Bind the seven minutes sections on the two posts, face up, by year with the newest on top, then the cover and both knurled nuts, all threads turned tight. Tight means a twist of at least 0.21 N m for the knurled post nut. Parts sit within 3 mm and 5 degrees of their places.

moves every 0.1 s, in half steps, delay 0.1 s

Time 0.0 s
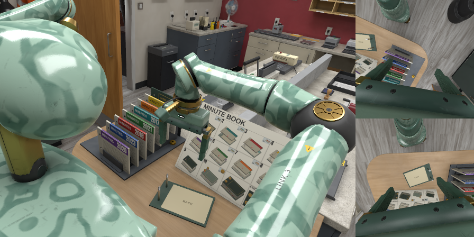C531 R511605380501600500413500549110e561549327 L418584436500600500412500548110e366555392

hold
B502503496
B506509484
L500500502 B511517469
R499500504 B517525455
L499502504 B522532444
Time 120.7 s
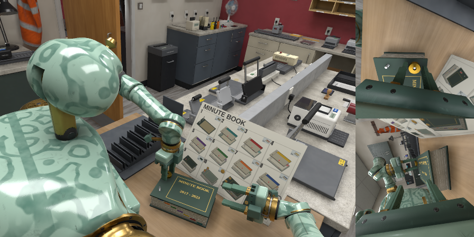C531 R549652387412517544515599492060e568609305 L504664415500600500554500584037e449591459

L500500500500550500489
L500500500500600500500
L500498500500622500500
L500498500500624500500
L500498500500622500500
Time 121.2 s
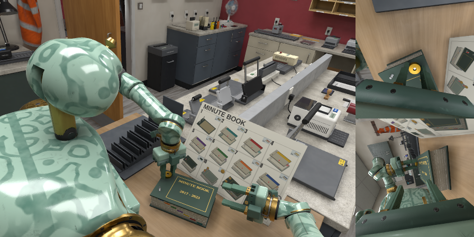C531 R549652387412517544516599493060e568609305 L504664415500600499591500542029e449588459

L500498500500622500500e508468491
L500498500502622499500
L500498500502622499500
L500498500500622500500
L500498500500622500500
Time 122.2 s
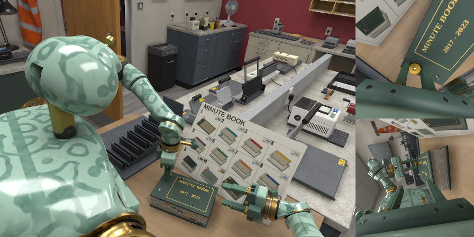C531 R549652387412517544516599493060e567609305 L504664415500600500478500402029e453577455

L500498500500622500500
L500498500500622500500
L500498500500622500500e506482491
L500498500500622500500
L500498500500622500500
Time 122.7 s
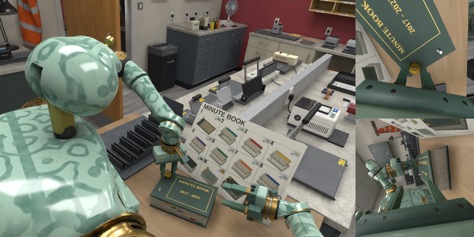C531 R549652387412517544516599493060e568609305 L504664415500600500403500476029e454573453

L500498500500622500500
L500498500500620500500
L500498500500620500500
L500498500500622500500
L500498500500624500500e504484492
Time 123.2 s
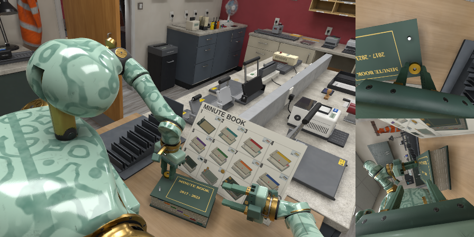C531 R549652387412517544516599493060e568609305 L504664415500600500435500576029e455570452

L500498500500614500500
L500498500500572500500
L500498500500520500510
L500498500500456500508
L500498500500408500500
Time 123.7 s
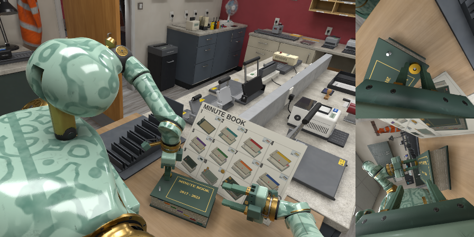C531 R549652387412517544516599493060e568609305 L504664415500600500505500600031e456568451

L499500498500388500500
L499500498500382500500
L499500498500382500500
L500498500500382500500e496508505
L497498500500382500500
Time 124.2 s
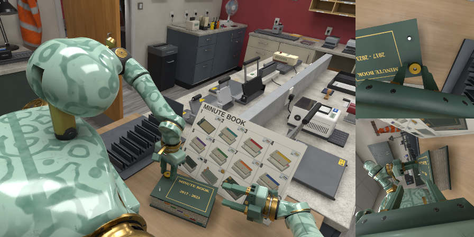C531 R549652387412517544516599492060e568609305 L504664415500600500421500561037e455570452

L497500500500382500500
L499500498502382499500
L500500500502382499500
L499500498500384500500e496510505
L499500498500382500500
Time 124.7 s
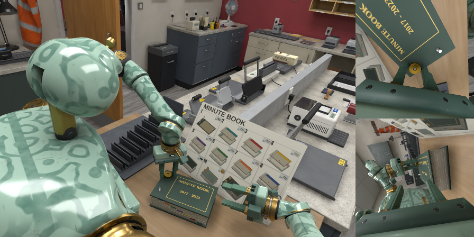C531 R549652387412517544516599492060e568609305 L504664415500600500408500460037e454573454

L500498500500380500500
L500498500500382500500
L500500500502384499500
L497500500502382499500
L499500498500382500500e495516506
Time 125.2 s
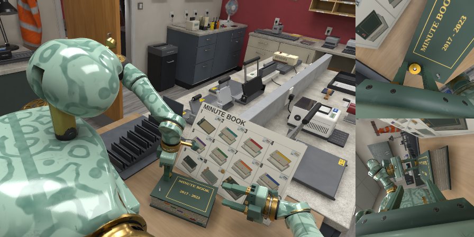C531 R549652387412517544516599492060e568609305 L504664415499600500492500400037e453577455

L499500498500382500500
L500500500500382500500
L499500498500382500500
L498498501502382499500
L497498500502380499500e495514504
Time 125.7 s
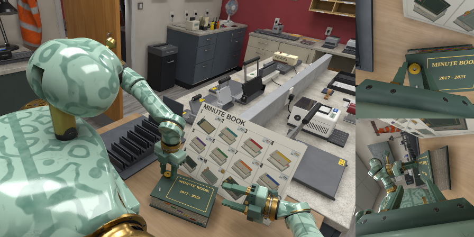C531 R549652387412517544516599492060e568609305 L504664415500600499584500445037e451583457

L499500498500382500500
L499500498500390500500
L499500498500430500500
L500498500500474500500
hold
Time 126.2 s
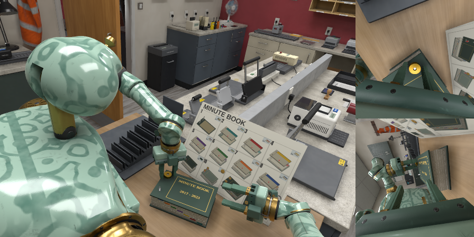C531 R549652387412517544515599492060e567609305 L504664415500600500593500536037e450587458

hold
L500500500500546500463
L500500500500592500500
L499500498500614500500
L499500498500614500500
